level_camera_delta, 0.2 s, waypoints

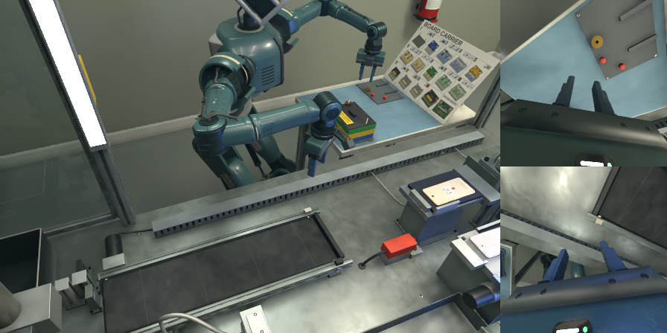R 191 735 767, 0 100 0, -55 -1 -84, 60. L 501 814 1404, 0 100 -1, 93 -1 -38, 34. Base. Camera 894, -1 69 72, 100 1 0

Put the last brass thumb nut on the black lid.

R500500500500500500500 L514508522500466500500 B500500500
